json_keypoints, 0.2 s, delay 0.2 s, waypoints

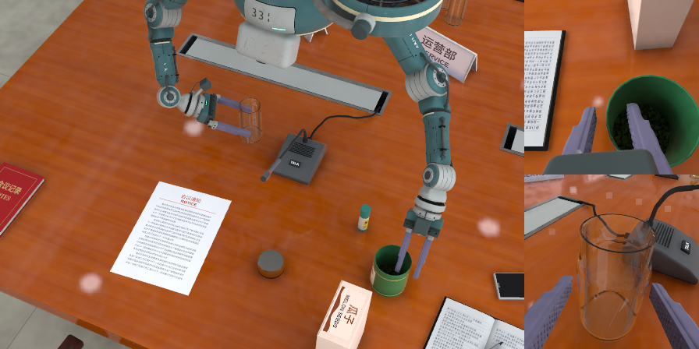R 101 -84 60, -34 85 -41, 93 38 0, 80. L 401 464 90, 65 -1 -76, 0 -100 0, 32. Camera 1290 511 1510, -56 -26 -79, -40 91 -1
{"right": {"points": [142.1, -185.5, 109.0, 54.5, -102.7, 60.4, 147.2, -65.1, 60.2]}, "left": {"points": [323.3, 464.9, 181.4, 401.4, 438.6, 90.5, 401.6, 490.1, 90.3]}}

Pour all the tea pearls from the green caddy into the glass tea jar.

{"right": {"points": [133.8, -168.9, 102.3, 47.1, -85.4, 53.3, 140.2, -48.7, 53.1]}, "left": {"points": [321.4, 464.7, 174.8, 400.3, 438.8, 84.4, 400.3, 490.3, 84.4]}}
